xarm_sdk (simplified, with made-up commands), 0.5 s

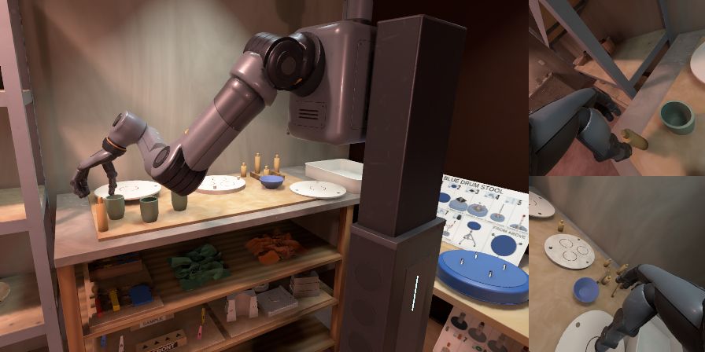R 524 -306 1071, 0 0 -100, 100 0 0, 96, tips 17 -13 122, 29 106 124, 6 107 125, -18 107 121. L 577 470 939, 0 0 -100, -50 -86 0, 54, tips 17 -11 124, 27 -82 125, 6 -82 125, -16 -82 121. Base. Camera -462 666 1240, 76 -60 -25, -62 -79 2
right.set_servo_cartesian([523.8, -305.6, 1070.6, -180.0, 0.0, 90.0])
right.set_gripper_position(850)
right.move_thumb(16.8, -12.7, 121.9)
right.move_index(29.1, 105.9, 123.5)
right.move_middle(5.6, 107.0, 124.6)
right.move_ring(-18.0, 106.8, 121.1)
left.set_servo_cartesian([576.8, 469.7, 939.2, -179.7, 0.1, -30.3])
left.set_gripper_position(479)
left.move_thumb(17.2, -11.4, 123.9)
left.move_index(26.7, -81.8, 124.9)
left.move_middle(5.6, -82.2, 124.6)
left.move_ring(-15.8, -82.4, 121.1)
base.move(0.0, 0.0, 0.0)

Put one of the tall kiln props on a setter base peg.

right.set_servo_cartesian([523.8, -305.5, 1070.7, -180.0, 0.0, 90.0])
left.set_servo_cartesian([574.7, 468.1, 901.9, -180.2, -0.1, -29.8])
left.set_gripper_position(280)
left.move_thumb(17.2, -23.7, 123.9)
left.move_index(25.7, -69.3, 124.9)
left.move_middle(5.6, -69.6, 124.7)
left.move_ring(-14.7, -69.8, 121.1)
